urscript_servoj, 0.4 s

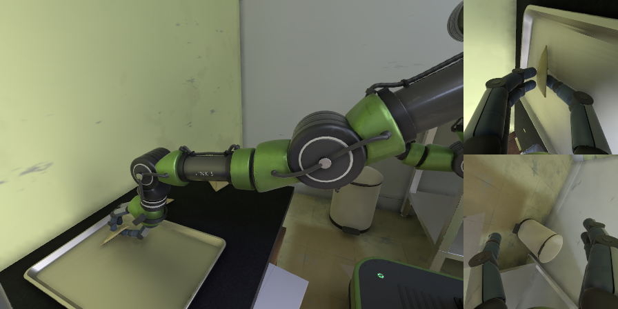R joints 7 -18 120 -5 -109 48, 366 -342 540, 26 -59 -76, 50 -59 63, 126, tips 0 -75 146, 12 74 147, -12 74 147. L joints 6 50 34 -2 -71 7, 861 312 611, 78 17 -60, -59 -13 -80, 11, tips 0 13 146, 12 -15 147, -12 -14 147. Torso joints 346. Camera 386 593 1003, 41 -83 -39, -91 -42 -4
servoj([0.1170, -0.3098, 2.0978, -0.0939, -1.9005, 0.8437]) # right
rq_move(0) # right
set_thumb([0.000, -0.075, 0.146]) # right
set_index([0.012, 0.074, 0.147]) # right
set_middle([-0.012, 0.074, 0.147]) # right
servoj([0.0966, 0.8767, 0.5876, -0.0282, -1.2329, 0.1230]) # left
rq_move(233) # left
set_thumb([0.000, 0.013, 0.146]) # left
set_index([0.012, -0.015, 0.147]) # left
set_middle([-0.012, -0.014, 0.147]) # left
set_torso([0.346])

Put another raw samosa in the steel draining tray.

servoj([0.0964, 0.8739, 0.6232, -0.0280, -1.2919, 0.1217]) # left
rq_move(205) # left
set_thumb([0.000, 0.021, 0.145]) # left
set_index([0.012, -0.020, 0.147]) # left
set_middle([-0.012, -0.020, 0.147]) # left
